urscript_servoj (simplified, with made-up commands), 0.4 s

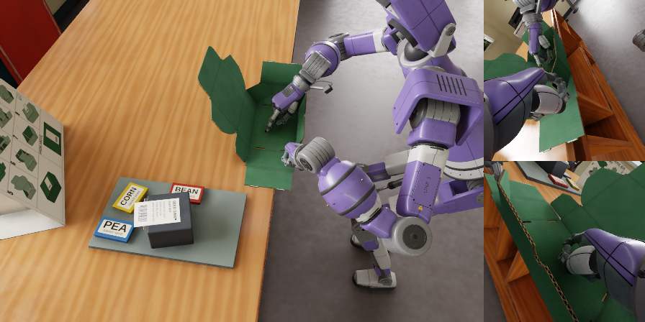R joints 83 37 -59 128 36 -79 40, 471 -19 753, 5 4 -100, 83 56 7, 0, tips 33 78 95, 29 111 121, 5 40 64, -10 37 59. L joints 43 56 2 127 87 -81 -49, 428 228 786, 24 0 -97, -17 99 -4, 0, tips 33 -78 95, 29 -110 122, 5 -40 64, -10 -38 59. Torso joints 256. Base. Camera 467 1089 1737, 8 -68 -73, -99 -14 2
right: servoj([1.4487, 0.6432, -1.0339, 2.2383, 0.6364, -1.3858, 0.7063])
right: rq_move(255)
right: set_thumb([0.033, 0.078, 0.095])
right: set_index([0.029, 0.111, 0.121])
right: set_middle([0.005, 0.040, 0.064])
right: set_ring([-0.010, 0.037, 0.059])
left: servoj([0.7556, 0.9778, 0.0401, 2.2171, 1.5162, -1.4054, -0.8508])
left: rq_move(255)
left: set_thumb([0.033, -0.078, 0.095])
left: set_index([0.029, -0.110, 0.122])
left: set_middle([0.005, -0.040, 0.064])
left: set_ring([-0.010, -0.038, 0.059])
set_torso([0.256])
set_base([0.000, 0.000, 0.0000])

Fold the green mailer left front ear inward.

right: servoj([1.4581, 0.6282, -1.0537, 2.2057, 0.6656, -1.4200, 0.6910])
right: set_thumb([0.032, 0.078, 0.095])
right: set_index([0.027, 0.088, 0.127])
right: set_ring([-0.010, 0.037, 0.060])
left: servoj([0.9768, 0.9050, -0.1560, 2.1427, 1.4429, -1.4311, -0.7902])
left: set_index([0.028, -0.110, 0.121])
